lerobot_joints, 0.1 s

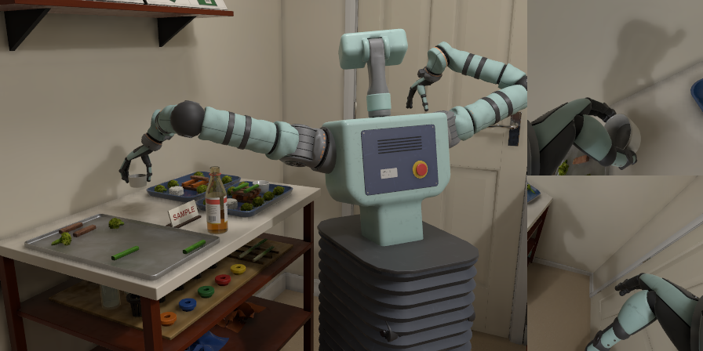R joints 98 124 -48 131 -99 94 -169, 355 -340 277, 0 0 -100, 100 0 0, 81, tips 13 -10 103, 18 89 104, 3 90 105. L joints 82 110 -81 96 94 -84 107, 446 626 102, 0 0 -100, -34 -94 0, 52, tips 13 -8 105, 20 -73 106, 5 -72 105. Torso joints 195. Base. Camera -1177 796 508, 91 -33 -25, -35 -94 -2
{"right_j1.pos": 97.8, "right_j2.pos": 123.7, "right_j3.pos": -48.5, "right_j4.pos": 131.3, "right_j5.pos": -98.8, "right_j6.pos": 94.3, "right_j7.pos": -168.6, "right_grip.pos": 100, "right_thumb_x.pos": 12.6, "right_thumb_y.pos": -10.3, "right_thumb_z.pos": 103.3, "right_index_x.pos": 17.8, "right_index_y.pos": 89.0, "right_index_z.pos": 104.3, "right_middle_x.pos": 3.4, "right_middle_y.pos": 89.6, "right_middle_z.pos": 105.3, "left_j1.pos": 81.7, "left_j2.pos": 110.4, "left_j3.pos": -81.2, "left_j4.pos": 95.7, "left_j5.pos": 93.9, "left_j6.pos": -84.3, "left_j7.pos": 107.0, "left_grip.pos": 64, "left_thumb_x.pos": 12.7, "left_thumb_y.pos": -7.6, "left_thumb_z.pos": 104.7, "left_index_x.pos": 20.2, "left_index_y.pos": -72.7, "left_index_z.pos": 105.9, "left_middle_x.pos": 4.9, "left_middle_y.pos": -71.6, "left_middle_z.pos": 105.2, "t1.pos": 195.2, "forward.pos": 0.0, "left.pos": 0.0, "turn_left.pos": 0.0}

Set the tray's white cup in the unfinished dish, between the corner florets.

{"right_j1.pos": 97.8, "right_j2.pos": 123.8, "right_j3.pos": -48.5, "right_j4.pos": 131.3, "right_j5.pos": -98.8, "right_j6.pos": 94.2, "right_j7.pos": -168.6, "right_grip.pos": 100, "right_thumb_x.pos": 12.6, "right_thumb_y.pos": -10.3, "right_thumb_z.pos": 103.3, "right_index_x.pos": 17.8, "right_index_y.pos": 89.0, "right_index_z.pos": 104.3, "right_middle_x.pos": 3.4, "right_middle_y.pos": 89.6, "right_middle_z.pos": 105.3, "left_j1.pos": 83.2, "left_j2.pos": 104.6, "left_j3.pos": -78.7, "left_j4.pos": 97.9, "left_j5.pos": 93.5, "left_j6.pos": -89.0, "left_j7.pos": 111.6, "left_grip.pos": 46, "left_thumb_x.pos": 12.6, "left_thumb_y.pos": -11.0, "left_thumb_z.pos": 104.7, "left_index_x.pos": 20.2, "left_index_y.pos": -72.4, "left_index_z.pos": 105.9, "left_middle_x.pos": 4.9, "left_middle_y.pos": -68.9, "left_middle_z.pos": 105.6, "t1.pos": 195.2, "forward.pos": 0.0, "left.pos": -0.1, "turn_left.pos": 0.0}
